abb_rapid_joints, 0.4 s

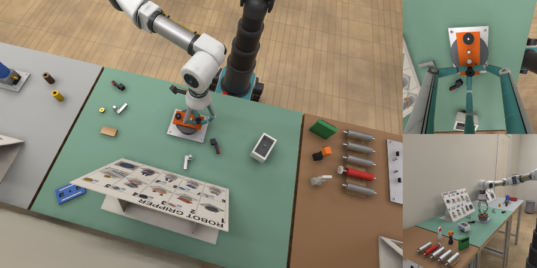R joints 72 35 -87 107 73 -87 -78, 545 -97 77, 0 0 -100, -86 51 0, 18, tips 0 -14 199, 13 7 198, -16 7 199. Torso joints 412. Base. Camera 924 12 875, -38 -9 -92, -29 96 2
MoveAbsJ [72.4,35.2,-87.3,107.0,73.2,-87.3,-77.6], vmax, fine, tool0;
g_MoveTo 17.8;
Set_thumb [0.0,-13.6,198.9];
Set_index [12.6,6.9,198.1];
Set_middle [-16.4,7.3,199.0];
Set_torso [412.5];
Set_base [0.0,0.0,0.0];

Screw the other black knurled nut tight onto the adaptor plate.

MoveAbsJ [68.0,34.5,-81.9,106.9,70.3,-90.5,-17.2], vmax, fine, tool0;
g_MoveTo 2.5;
Set_thumb [-0.5,-3.4,195.5];
Set_index [-2.5,8.2,193.9];
Set_middle [0.6,-4.7,192.0];
